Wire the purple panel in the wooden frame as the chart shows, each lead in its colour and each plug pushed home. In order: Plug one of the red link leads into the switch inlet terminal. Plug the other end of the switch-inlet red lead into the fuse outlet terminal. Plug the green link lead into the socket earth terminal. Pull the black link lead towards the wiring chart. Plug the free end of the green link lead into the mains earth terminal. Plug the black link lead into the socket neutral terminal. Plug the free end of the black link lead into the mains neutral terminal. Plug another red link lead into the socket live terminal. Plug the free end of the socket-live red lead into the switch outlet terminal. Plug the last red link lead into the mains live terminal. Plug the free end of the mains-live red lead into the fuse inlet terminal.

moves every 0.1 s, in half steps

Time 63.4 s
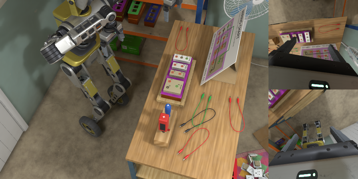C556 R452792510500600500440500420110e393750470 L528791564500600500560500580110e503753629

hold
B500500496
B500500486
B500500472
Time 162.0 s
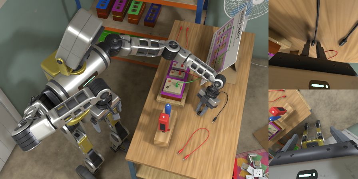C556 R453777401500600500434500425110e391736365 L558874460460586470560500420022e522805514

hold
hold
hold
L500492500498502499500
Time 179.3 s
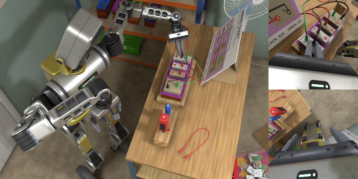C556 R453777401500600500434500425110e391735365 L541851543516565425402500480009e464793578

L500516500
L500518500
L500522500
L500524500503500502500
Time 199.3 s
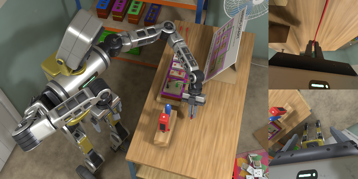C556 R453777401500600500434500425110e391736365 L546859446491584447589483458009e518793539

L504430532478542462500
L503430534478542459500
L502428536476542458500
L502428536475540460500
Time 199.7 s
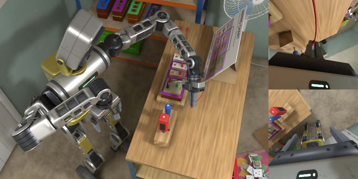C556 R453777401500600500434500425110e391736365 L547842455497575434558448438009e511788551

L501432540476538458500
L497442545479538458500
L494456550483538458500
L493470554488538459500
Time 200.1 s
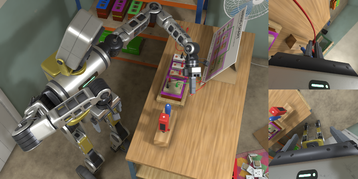C556 R453777401500600500434500425110e391736365 L546829464499564423520425437009e502782561

L491478557489540460500
L491480557491544461500
L489478556490548463500
L489474556486550465500
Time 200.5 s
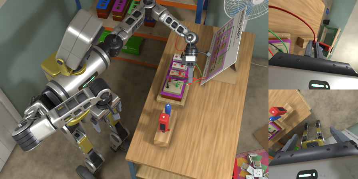C556 R453777401500600500434500425110e391736365 L544825475493560420483421442009e495778567

L489472556483550466500
L488474555480548463500e487508511
L486476557479546460500
L485482558480540456500
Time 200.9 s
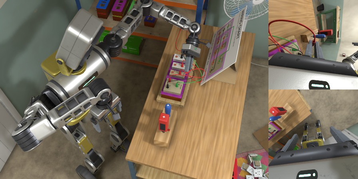C556 R453777401500600500434500425110e391736365 L542819488479553418444425466009e491779569

L481492560479532453500
L478502561481524447500
L476516561486514443500
L471530561490504441500
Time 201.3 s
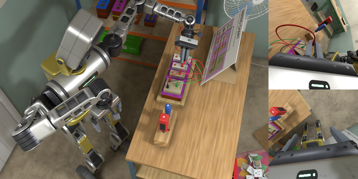C556 R453778401500600500434500425110e391736365 L537818501480549415415449490009e480778575

L468544558495494442500e401512532
L469554554500488448500e398522525
L473564545501484457500
L479572532503486468500
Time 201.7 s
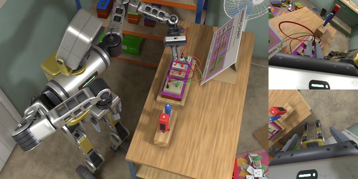C556 R453777401500600500434500425110e391736365 L530830514509550414402490484009e459782580

L488576521504490481500
L495572511501496491500
L498564506501498496500
L499544502
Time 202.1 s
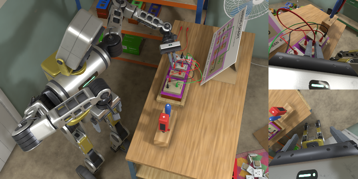C556 R453777401500600500434500425110e391736365 L528844517517549415402500480009e455788580

L500520500
L500504500502500501500
hold
hold
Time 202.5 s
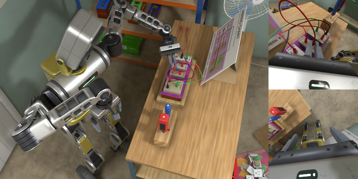C556 R453777401500600500434500425110e391736365 L528848517518550415402500479009e455789580

hold
L498500499
L493502500
L490502500
L488502499502500501500
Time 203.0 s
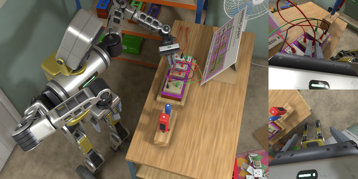C556 R453777401500600500434500425110e391736365 L527848517518550415402500479009e455789580

L491504499
L497506500
L500510500
L500510500
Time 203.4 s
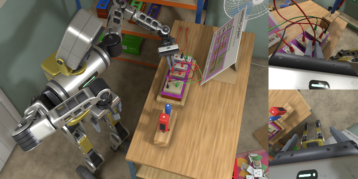C556 R453777401500600500434500425110e391736365 L526850517517551416402500480009e454789580

L502510501
L502512501
L500512500
L500514500
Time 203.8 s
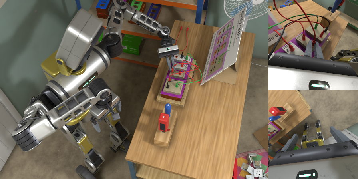C556 R453777401500600500434500425110e391736365 L526852517518551416402500479009e455790580

L500516500
L500516500
L500518500
L501522498
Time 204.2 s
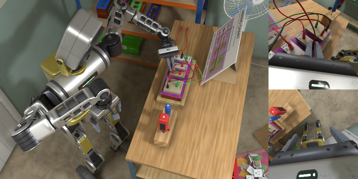C556 R453778401500600500434500425110e391736365 L526853517518550415402500479009e455791580

L501518498
L500516500
L500514500
L500510500
L500506500
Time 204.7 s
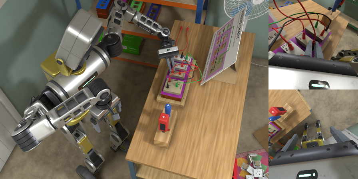C556 R453778401500600500434500425110e391736365 L526854517518550415402500480009e455791580

L500502500
hold
hold
hold
L500500500502500501512
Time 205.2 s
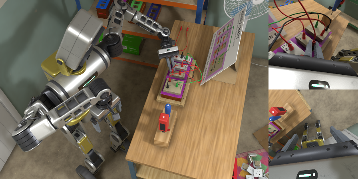C556 R453777401500600500434500425110e391736365 L526854517518551416402500479009e455791580

hold
hold
hold
hold
L497490510
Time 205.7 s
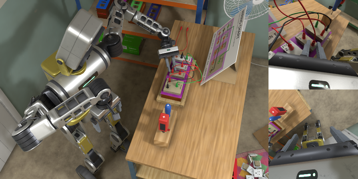C556 R453777401500600500434500425110e391736365 L526854517517551416402499479021e456790580

L495474524
L494458533501500498500
L494446535503504500500
L501442540509510504500e496466502
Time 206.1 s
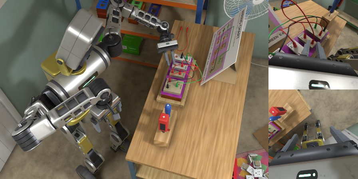C556 R453777401500600500434500425110e391736365 L525847522517552416402500480021e451786580

L507444545518516506500e516462499
L513452554527526507500
L519462563533536509500
L523472571534542504500
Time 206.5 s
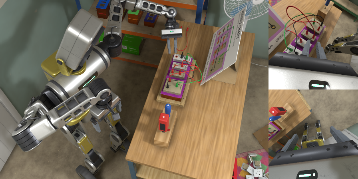C556 R453777401500600500434500425110e391736365 L527834535499568426400497499021e459777580

L526478580530544497500
L525484589522542484500
L521492594513536472500
L516500598504524464500
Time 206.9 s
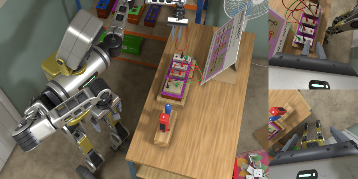C556 R453777401500600500434500425110e391736365 L533830554487580441404505528021e469775578

L514506601501510457500
L511508601508496459500
L509508600517484466500
L508504595532478476500
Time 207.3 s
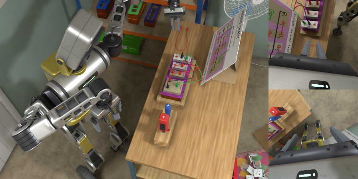C556 R453777401500600500434500425110e391736365 L535832576511584447410531529021e462777579

L510500589545478485500e469478502
L513502581553480494500e484466498
L517510576558482502500e502460494
L519528573560486506500
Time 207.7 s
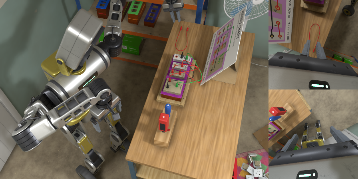C556 R453777401500600500434500425110e391736365 L538833594522596484407525527021e458771579

L522544572559492508500
L526562573557494506500
L529576573555496505500
L528584564548498505500
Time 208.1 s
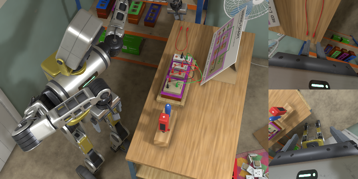C556 R453777401500600500434500425110e391736365 L542843608517596522405510529021e469767577

L523586554540500502500
L516576539529500501500e558532485
L510562524517500500500e543534489
L505536511510500500500e526518491
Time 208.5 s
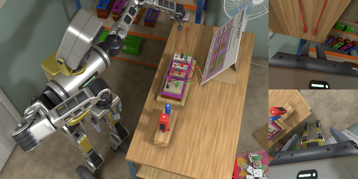C556 R453777401500600500434500425110e391736365 L547860619515588546405501530021e482773573

L500514503
hold
hold
hold
hold
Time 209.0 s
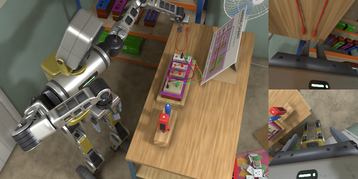C556 R453777401500600500434500425110e391736365 L547863620515586548405500531021e483774573

L500512500
L502526501497500500500
L503534502
L503536502
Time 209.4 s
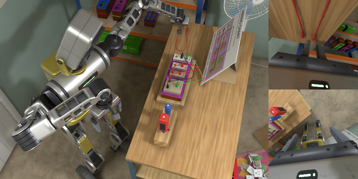C556 R453777401500600500434500425110e391736365 L547869620515587547405500531021e486776572

L502534501
L502528501
L500520500
L500514500500502500500
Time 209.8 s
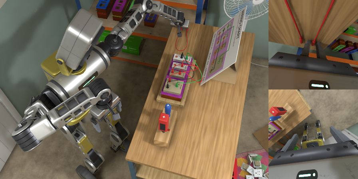C556 R453777401500600500434500425110e391736365 L548874620515587547405500531021e490779569

hold
hold
hold
L500504500500500500479
hold
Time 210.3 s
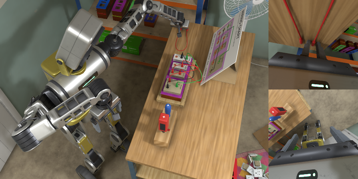C556 R453778401500600500434500425110e391736365 L547874620516587547405500531020e490779569

hold
hold
L502500501
L501484498497498498500
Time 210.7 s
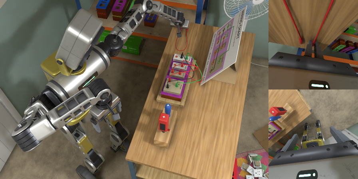C556 R453778401500600500434500425110e391736365 L547874620515587547405500531009e490779569

L499460494494496495500
L497436488487492491500
L496420478481488486500e431464527
L494410467471484479500e417468529
